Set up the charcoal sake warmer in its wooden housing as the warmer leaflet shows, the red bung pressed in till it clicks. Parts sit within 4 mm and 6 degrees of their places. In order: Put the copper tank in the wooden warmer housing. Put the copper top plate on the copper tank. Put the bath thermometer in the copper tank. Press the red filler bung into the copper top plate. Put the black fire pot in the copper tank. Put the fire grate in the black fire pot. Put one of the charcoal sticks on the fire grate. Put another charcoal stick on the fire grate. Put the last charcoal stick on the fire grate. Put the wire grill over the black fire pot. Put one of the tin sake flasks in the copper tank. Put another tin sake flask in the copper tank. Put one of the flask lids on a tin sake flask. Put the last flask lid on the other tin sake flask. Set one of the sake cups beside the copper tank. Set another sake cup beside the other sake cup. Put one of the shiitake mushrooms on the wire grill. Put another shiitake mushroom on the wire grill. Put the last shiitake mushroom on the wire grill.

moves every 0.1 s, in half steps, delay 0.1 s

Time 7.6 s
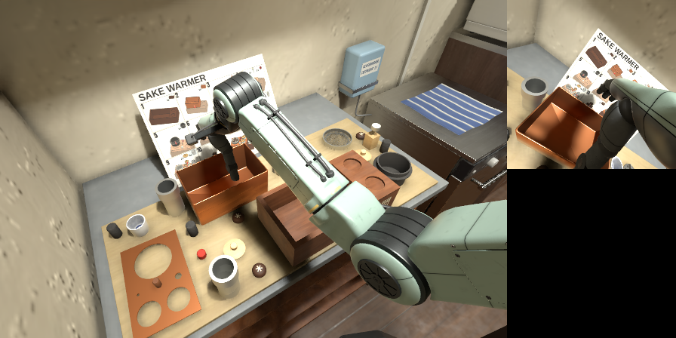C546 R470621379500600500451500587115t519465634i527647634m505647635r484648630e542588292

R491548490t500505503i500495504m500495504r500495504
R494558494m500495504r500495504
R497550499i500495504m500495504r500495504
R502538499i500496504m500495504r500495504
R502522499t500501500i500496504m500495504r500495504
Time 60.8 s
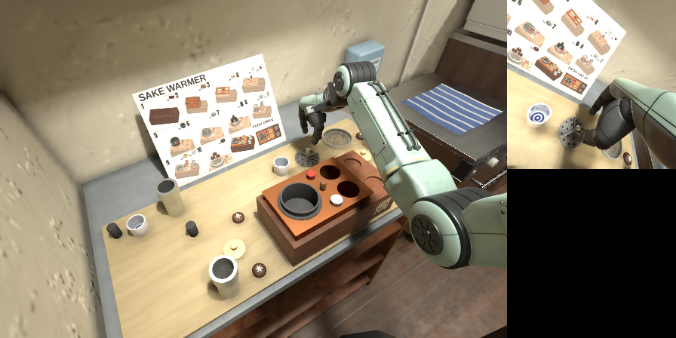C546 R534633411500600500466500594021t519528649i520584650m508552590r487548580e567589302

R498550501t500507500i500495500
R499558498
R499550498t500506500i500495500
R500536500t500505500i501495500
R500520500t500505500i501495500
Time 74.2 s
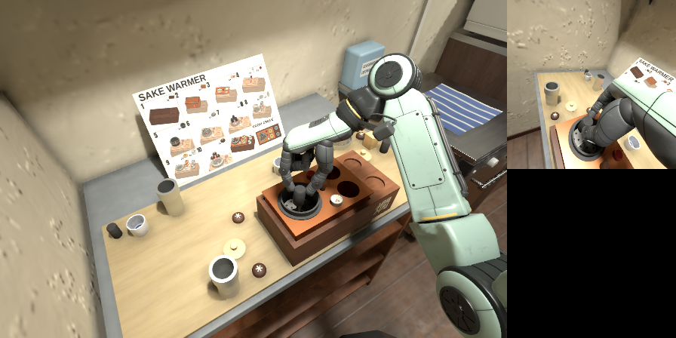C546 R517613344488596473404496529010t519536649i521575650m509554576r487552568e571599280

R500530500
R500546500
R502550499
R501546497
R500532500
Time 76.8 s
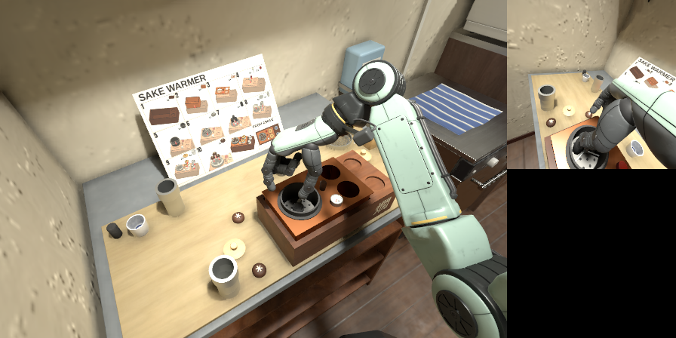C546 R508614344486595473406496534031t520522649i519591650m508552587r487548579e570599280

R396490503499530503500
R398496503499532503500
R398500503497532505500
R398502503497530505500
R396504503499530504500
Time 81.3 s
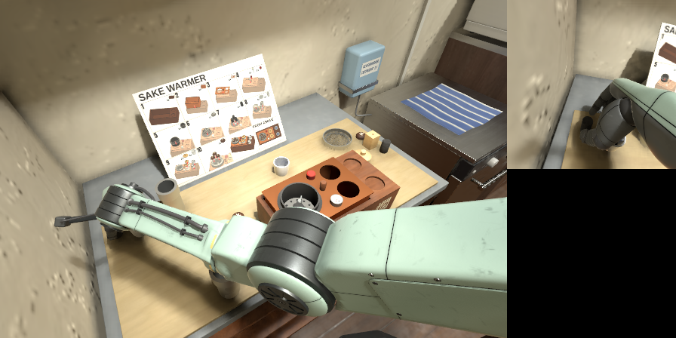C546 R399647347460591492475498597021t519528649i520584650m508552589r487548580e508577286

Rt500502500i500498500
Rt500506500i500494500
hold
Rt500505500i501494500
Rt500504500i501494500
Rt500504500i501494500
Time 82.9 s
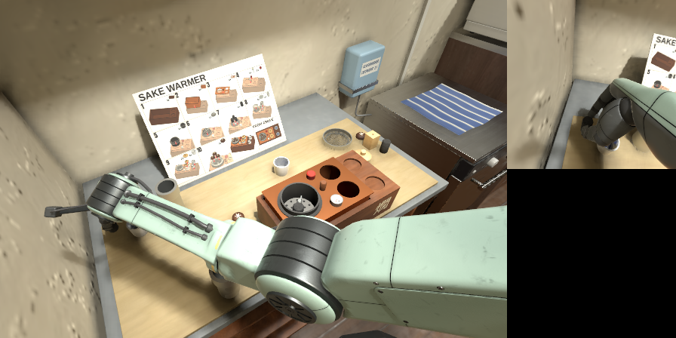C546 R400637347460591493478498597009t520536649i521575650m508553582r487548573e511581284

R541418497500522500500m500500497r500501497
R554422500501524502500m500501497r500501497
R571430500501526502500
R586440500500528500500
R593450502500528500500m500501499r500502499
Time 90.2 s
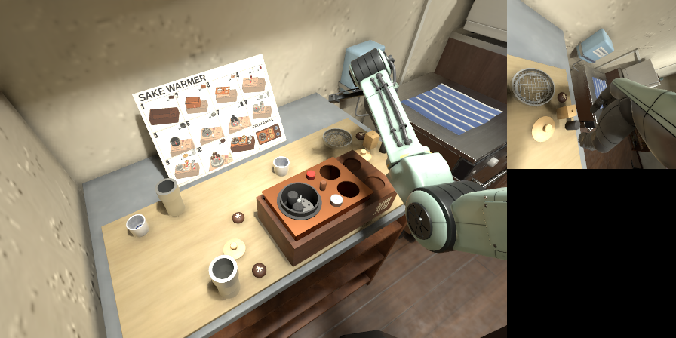C546 R588631416538592486536499593031t520522649i520591650m508552589r487549580e570594310

hold
hold
R497502499
hold
hold
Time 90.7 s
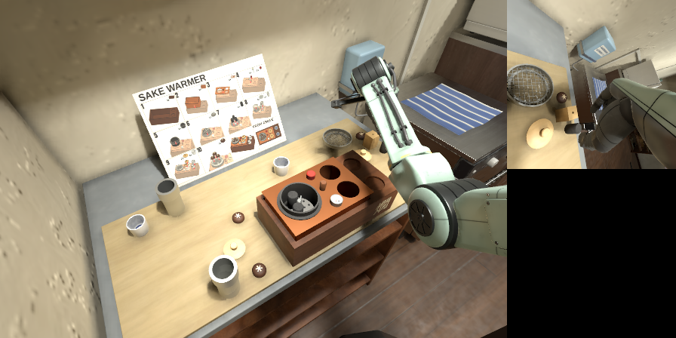C546 R590634418539591488535498594031t520522649i520591650m508552589r487549580e571594311

R497502499
hold
hold
hold
R511522496t499503500i499496500
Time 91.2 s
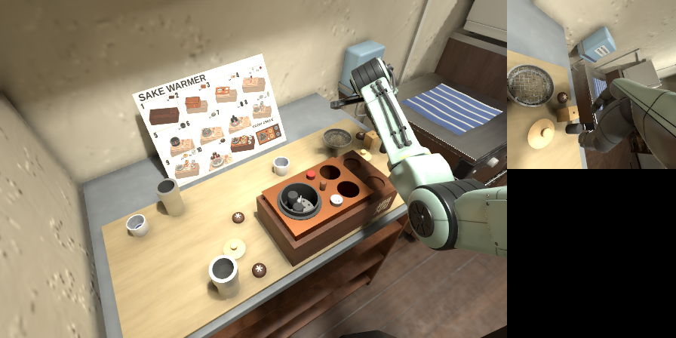C546 R589635418539591488535498594031t520522649i520591650m508552589r487549580e571594310

R521544493t500505500i500495500
R523550493500498500500i500495500
R519544494t500504500i501494500
R515534495t499504500i500495500
R510520497i500494500
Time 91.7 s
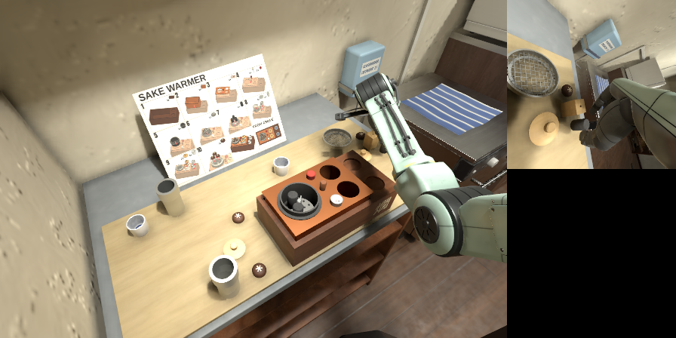C546 R594645416539591488534498594024t520526649i520585650m508552589r487549580e573596308

R504506499t500504500i500494500
Rt500504500i500494500
Rt500504500i501494500
Rt500504500i501494500
Rt500504500i501494500
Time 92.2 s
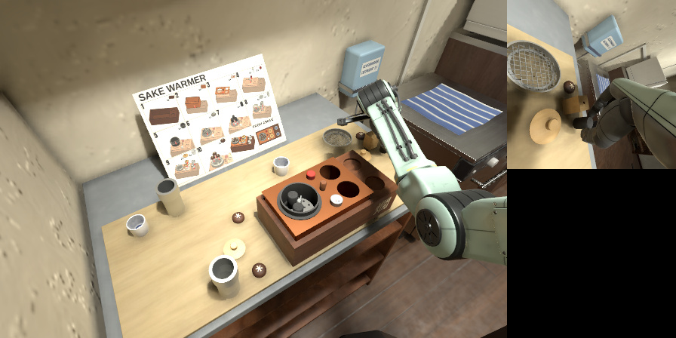C546 R595647416539591488534498594014t519532649i521576650m508552589r487549580e573596307

Rt500502499i500497499
Rt501505499i501494498m500500499r500500498
Rt501510498i501491497m500500496r500500496
Rt501511497i501491497
Rt501512497i501490497m500500496r500500496
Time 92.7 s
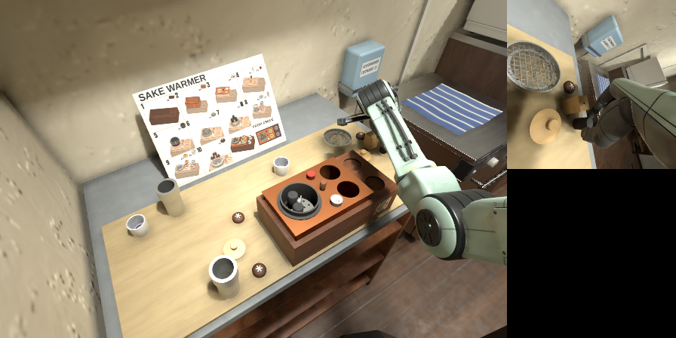C546 R595647416539591488534498594011t519533649i521573650m508552588r487549578e573596307

Ri502489497m500500496r500500497
R500500500m500500496r500500497
Rm500500496r500501497
R500498500
Rm500500496r500501497
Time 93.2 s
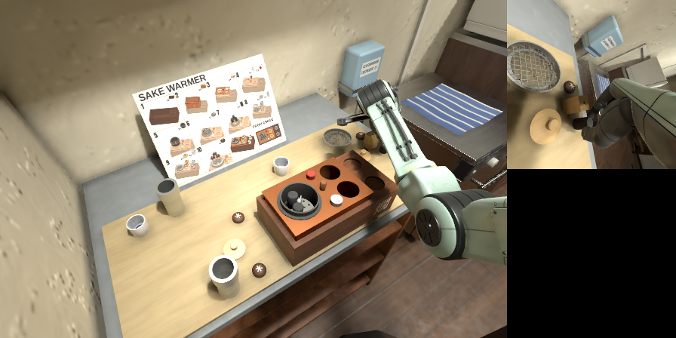C546 R595647416539591488534498594010t519534648i521573650m509553581r487549573e573596307

hold
Rt502510498m500500497r500501497
Rm500501498
R499486498
R497460497t502511498r500501499
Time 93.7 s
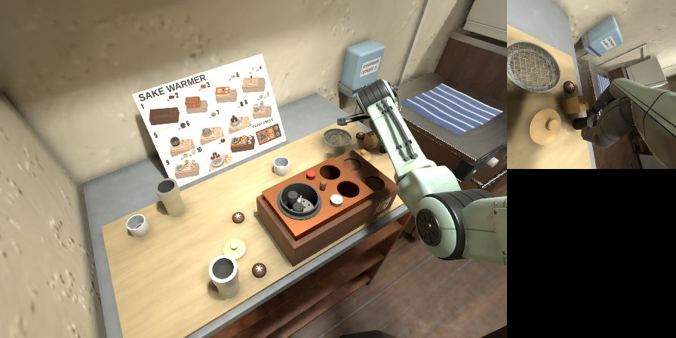C546 R595647416539591488534498594011t519534648i521573650m509553577r487551568e573596307

R488438487499496498500
R473422473499488498500
R456420459499480498500
R443428447499478496500
R436440438497478497500
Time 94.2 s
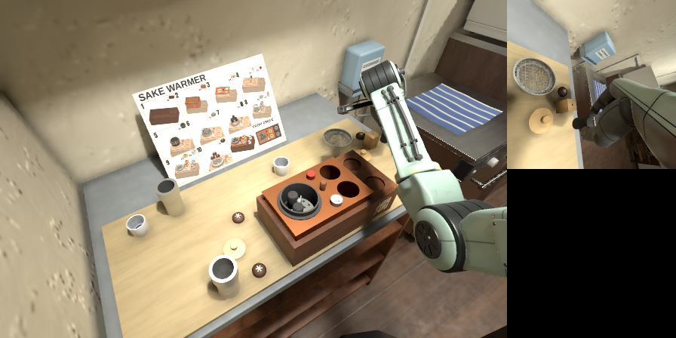C546 R589630411541591492526497597011t520534649i521573650m509554576r487552568e572599302

R433450435497480497500
R431458434497480497500
R428462432497478497500
R426466431497478497500
R425470429497480497500
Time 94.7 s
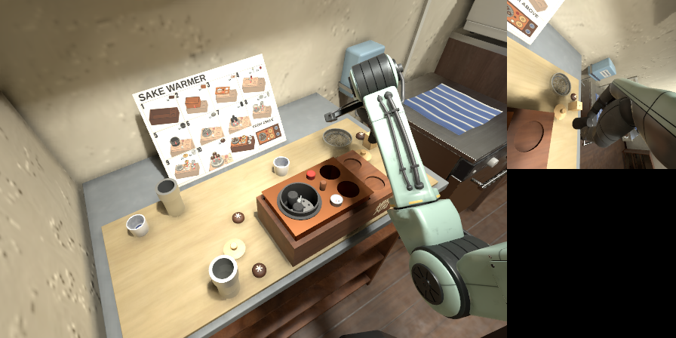C546 R571616394545590501505497600011t520534649i521573650m509554576r487552567e567605290

R425472427497480497500
R423476428497478499500
R423480428497478499500
R425482427497480497500
R425486427497480497500
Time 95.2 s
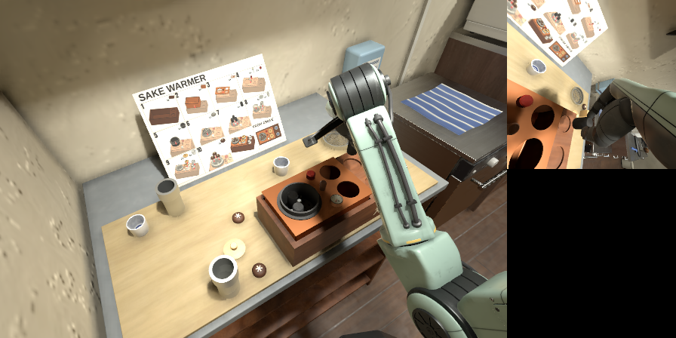C546 R550609374546588510484497599011t520534649i521573650m509554576r487552567e564609278

R420488427497478497500
R422496426497478497500
R422504426497478499500
R434518437497484499500
R452532454
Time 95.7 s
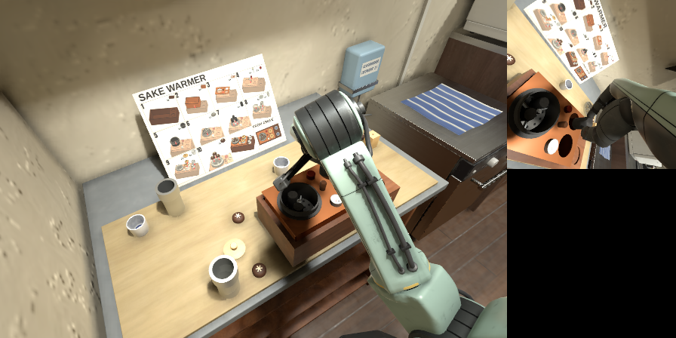C546 R529606355546587519464499593011t520534649i521573650m509554576r487552567e561611269

R471532474498498501500
hold
R497504499
hold
hold
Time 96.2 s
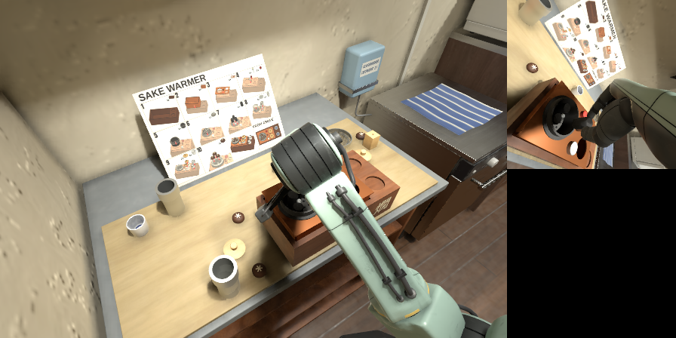C546 R522612348546587520461499592011t520534649i521573650m509554576r487552567e563611264

R499500503497502499500
R497504503495504497500
R497508503
R498512501
R500528500
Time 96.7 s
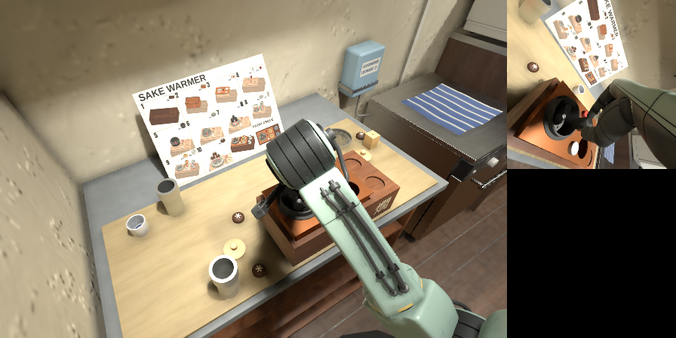C546 R522613348547587517463502593011t520534649i521573650m509554576r487552567e561611266

R499544498
R501550497
R500544500
R500534500
R500520500
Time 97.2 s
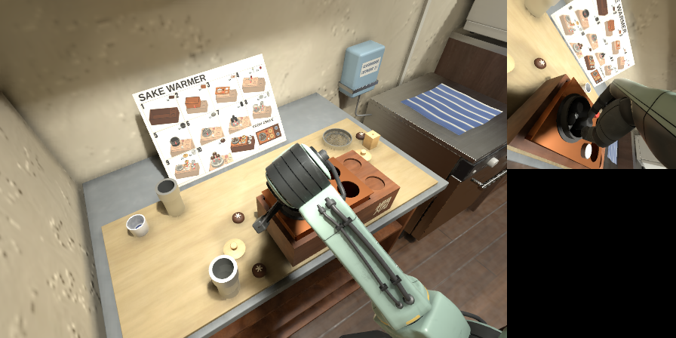C546 R522623348547587517463502593011t520534649i521573650m509554576r487552567e566612262

R500510500
R500502500
hold
hold
Rt502508498i501492498
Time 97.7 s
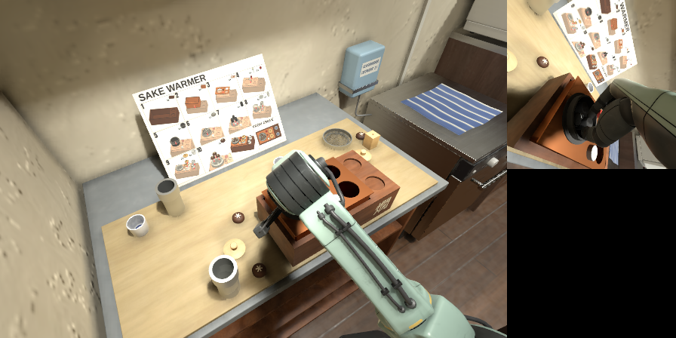C546 R522626348547587517463502593011t520534649i521573650m509554576r487552567e567612261

Rt500503499i500497499
Rt500499500i500501500
hold
Rt500499500
Rt500498500i500500499
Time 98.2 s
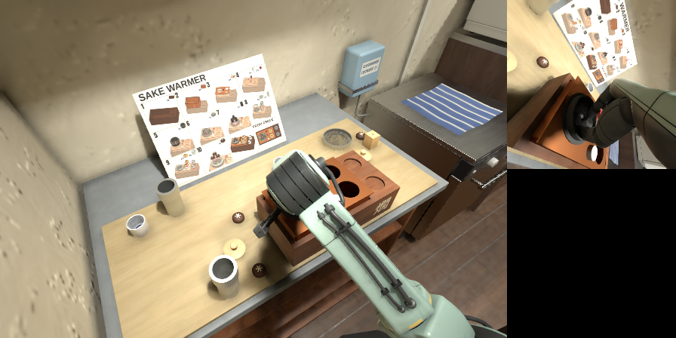C546 R522626349547587517463502593013t520533649i521575651m509554576r487552567e567612261

Rt500496500i500502500
Rt500495500i500503500
hold
Rt499495501i500501500
Rt499495501
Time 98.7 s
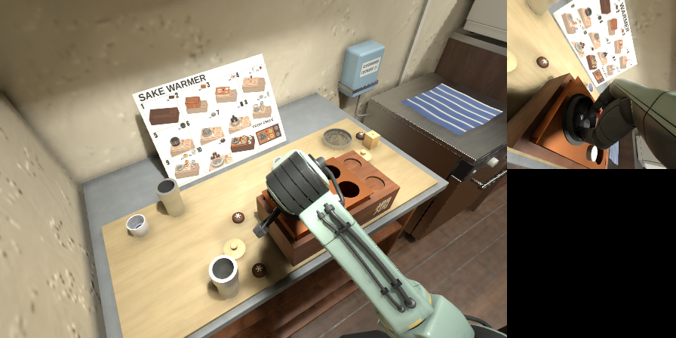C546 R522626349547587517463502593016t520531648i521578650m509554576r487552567e567612261

R502496499t499493501i499502500m500500501r500500501
R502480499t499490500i499507500m500499506r500498505
R501464497t498486500i498510500m500500507r500497508
R503458497497500505500t498483499i499512500m499500507r500497508
R505462496495500510500t499483499i499511500m499500507r500499506
R510474493493498519500t500492500i500511500m500499506r500500504
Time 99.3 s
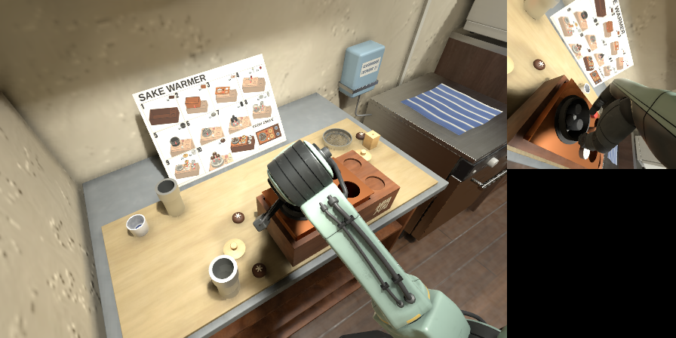C546 R522620348545588517463502593034t519517649i520588650m508553583r487548575e565612263

R515486487489498526500t501500500r500500503
R519494481488498529500t501505501m500500502
R519498481488498529500
R520502483487498531500
R520504483487498531500t500501500
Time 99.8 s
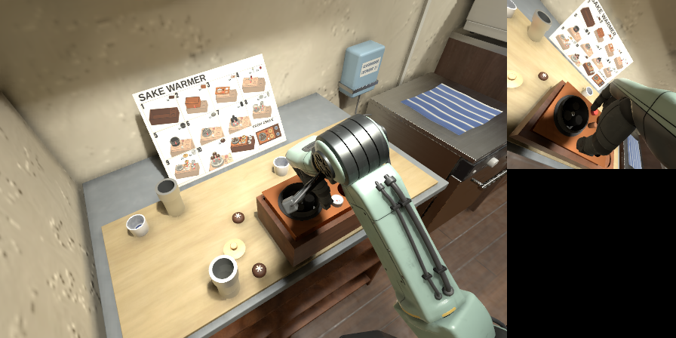C546 R525616344523597509460501592044t520513649i520599650m508553589r487548580e570613261

R518508484488498529500
R515512487491498524500
R508508491496498514500
hold
hold
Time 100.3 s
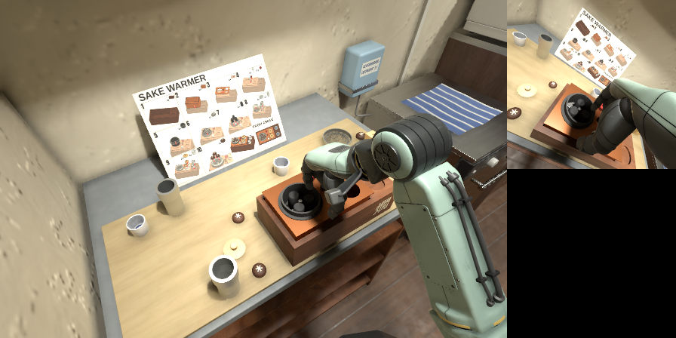C546 R528618340500600500458500591043t520514649i520599650m508553589r487548580e576614254

R501502502
R501504497
R499520484
R497534471
R497528478
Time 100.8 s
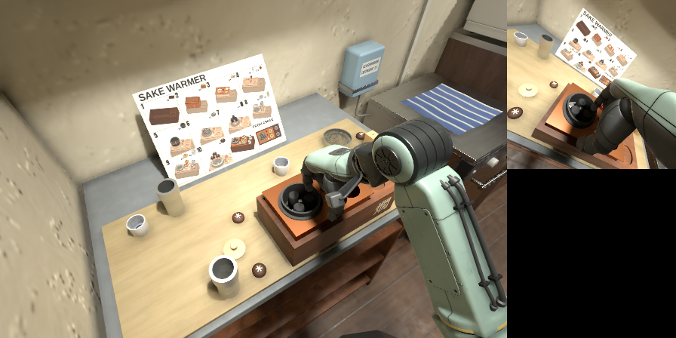C546 R528620339500600500458500591043t520514649i520599650m508553589r487548580e577614252

R498514492
R501508502
R501506502
R501506502
R501506504
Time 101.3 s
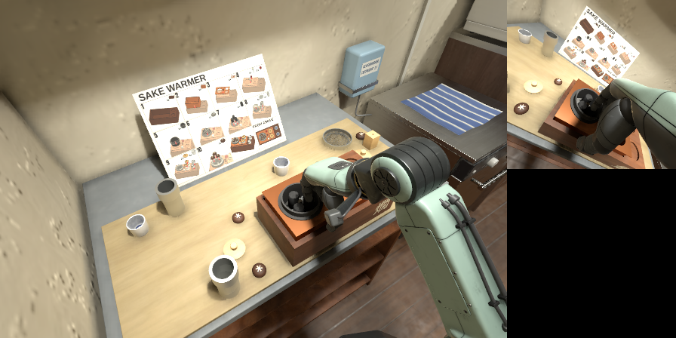C546 R527624336500600501458499591043t520514649i520598650m508553589r487548580e580613247

R502506506
R502506508i500501500
R504500505i499502499
R498496501
R479496492
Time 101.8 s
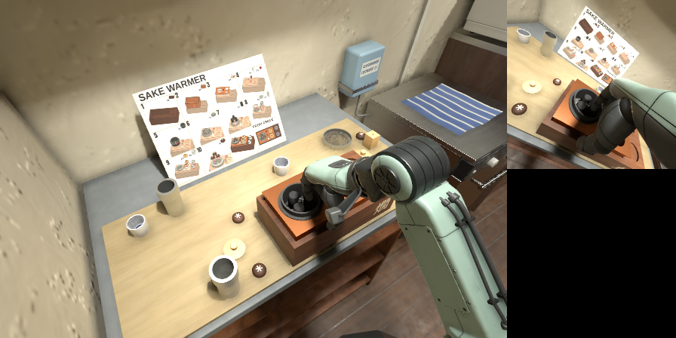C546 R528624337500600501458499591043t520514649i520598650m508553589r487548580e579614248

R464498484
R473502488i500500501
R491504497
R500506500498500501500
R500506500
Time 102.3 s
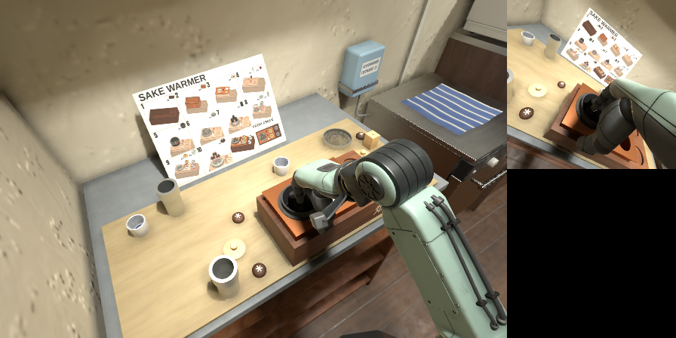C546 R522624335500600500458500591043t520514649i519599650m508553589r487548580e579614249

R499504496
R498502494
R498498494
R498494501i501498500
R499494523
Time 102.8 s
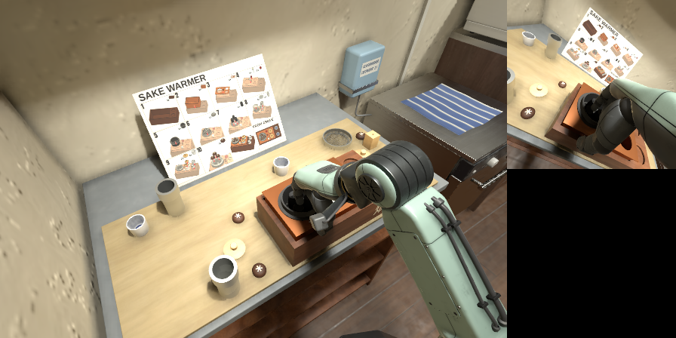C546 R522624334500600500458500591044t520514649i519600650m508553589r487548580e579614249

R498496540i501499500
R498500532
R497504511i500501500
R500506500
R501508497
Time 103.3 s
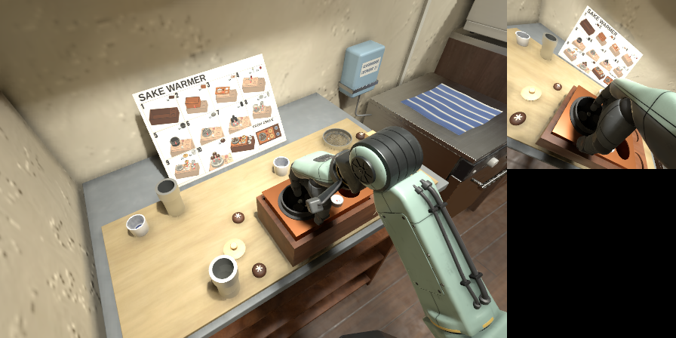C546 R522624340500600499458501591042t520514649i520597650m508553589r487548580e576614254

R497508499
R496506501i499501500
R495506504
R495506504
R496502501
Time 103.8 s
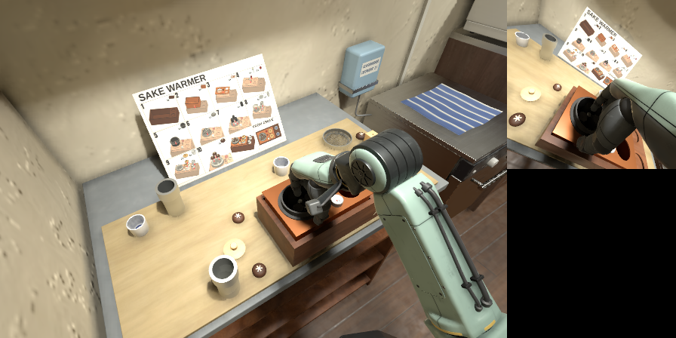C546 R521624341499600500458499591042t520514649i519597650m508553589r487548580e576614253

R502494499
R526476496i501502500
R549462495i501500500
R541474496
hold
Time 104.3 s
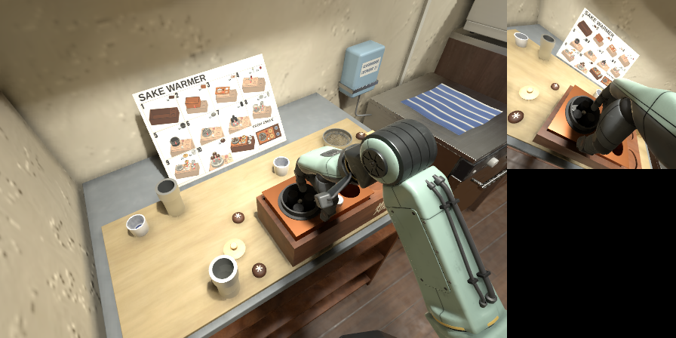C546 R526620340500600500458500591043t520514649i520599650m508553589r487548580e576614254

hold
R498500501
R501496502t500498500i500502500
R507480517t500494500i500505500
R513468536500502500500t500491500i500508500
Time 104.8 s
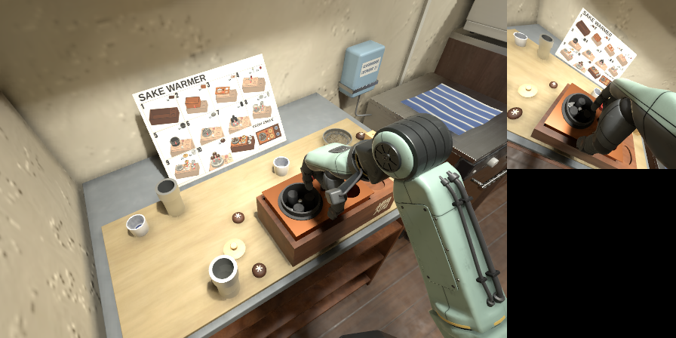C546 R528618340500600499458500591044t520514649i520599650m508553589r487548580e576613254

R522474564500504500500t500489500i500510500
R532488588500504500500t500489500i500511500
R536500600500506500500t500489500i500511500
R538508599500506500500t500489499i500511499
R537512597502506499500t500489498i500510498
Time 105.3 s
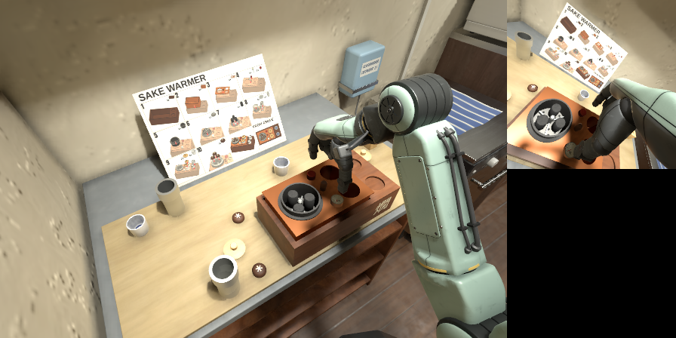C546 R535614359500600499461501592067t519498649i520615650m508553589r487548580e571611271

R537514597502506499500
R537516597502506499500
R538518599504506499500
R537522597504506499500t500499500
R535524596502506499500
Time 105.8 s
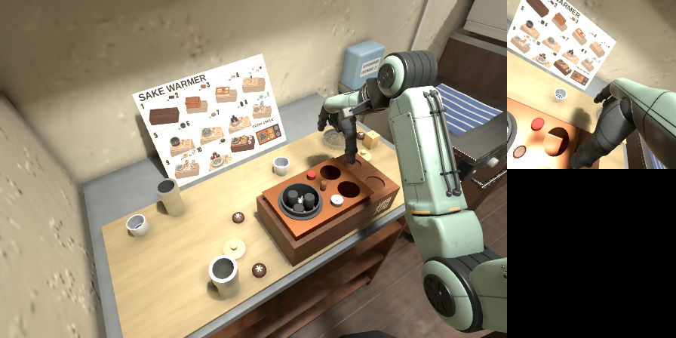C546 R545618386500600499466501594083t519487647i519625648m508553589r487548580e572606288

R534526594502506499500
R535528596504506499500
R534534594504506501500
R533538592504506501500
R533544584504506499500
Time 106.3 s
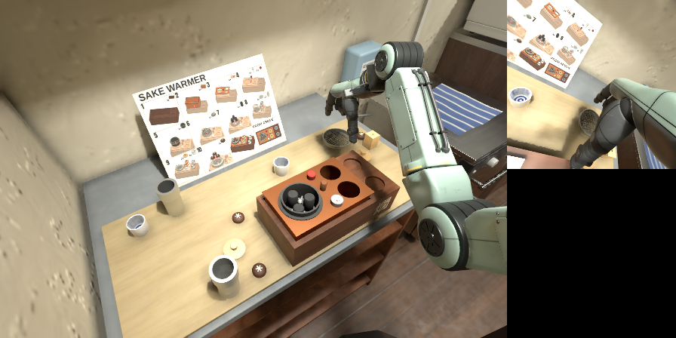C546 R555625412500600498471502596083t519487647i519625648m508553589r487548580e574598306

R529548577504506499500
R521552559
R512554538
R505538517
hold
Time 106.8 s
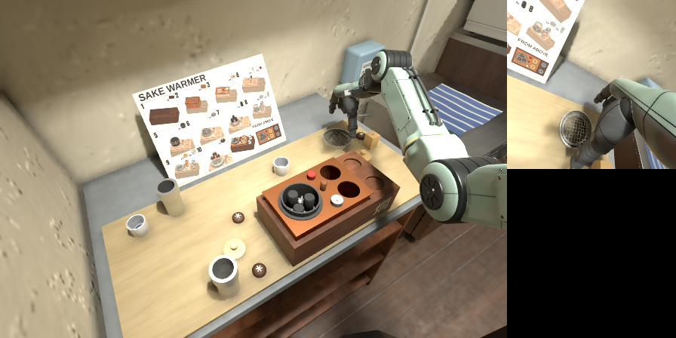C546 R562639431500600498474502597083t519487647i519625648m508553589r487548580e577588318

R497502499502502499500
hold
hold
hold
hold
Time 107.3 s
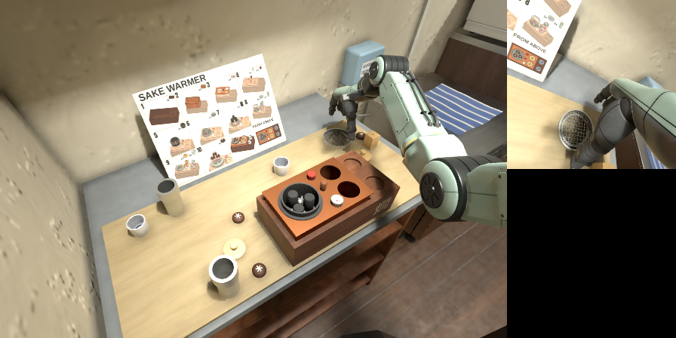C546 R562640432500600499475501597083t519487647i519625648m508553589r487548580e576588318

R499500498
hold
hold
hold
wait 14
R498528501t500508502i500492502
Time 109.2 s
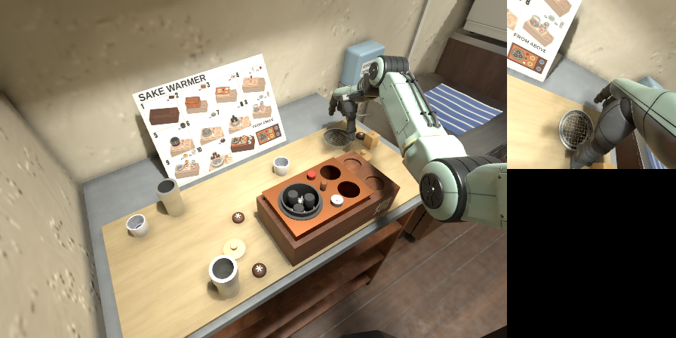C546 R562640432500600499475501597083t519487647i519625648m508553589r487548580e576588318

R497556499t500510502i500490502
R497562499t500509501i500491501
R500550500t500505500i500495500
R500530500t500503500i500496500
R502512499t500504500i500495500
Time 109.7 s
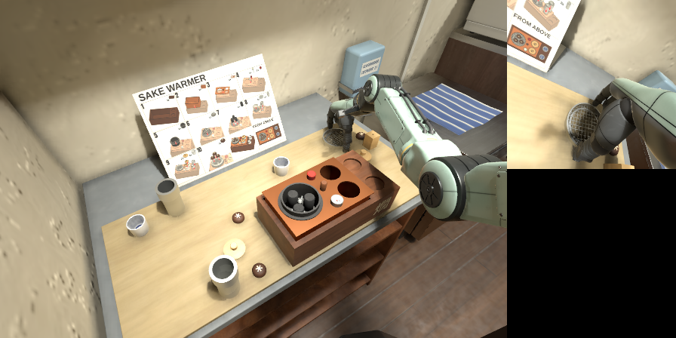C546 R562653432500600499475501597067t519497649i520613650m508553589r487548580e576588318

R500502500t500505500i500495500
Rt500501500i500499500
Rt500507501i500493501m500500499r500500499
Rt501515501i501485501m500500496r500500496
Rt500521501i501480501
Rm500500496r500500496
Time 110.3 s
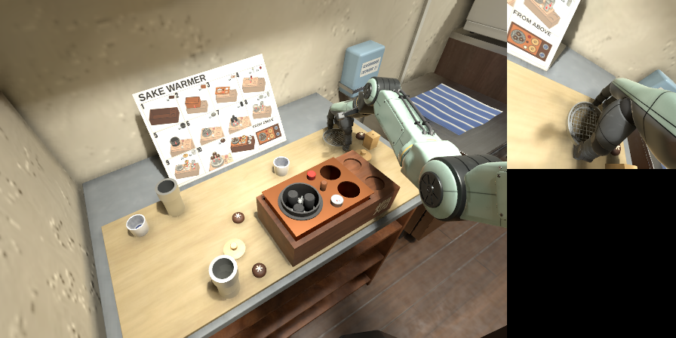C546 R562654432500600500475501597063t520500649i520610650m508553587r487548577e576588318

Rt500521500i501479500m500500496r500500497
Rm500500496r500500497
Rm500500496r500501497
Rt501521501m500500496r500501497
R501496497
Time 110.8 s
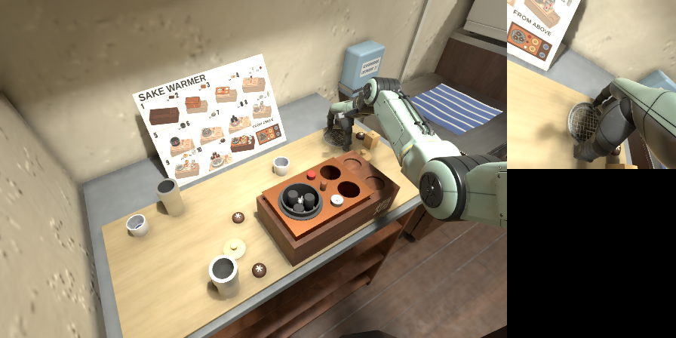C546 R562654432500600500475500597062t519500649i519609650m508553581r487549572e576588318

R499474498m500500497r500501497
R496450495m500501497r500501497
R491426484
R484416469r500502498
R477416453500502500500
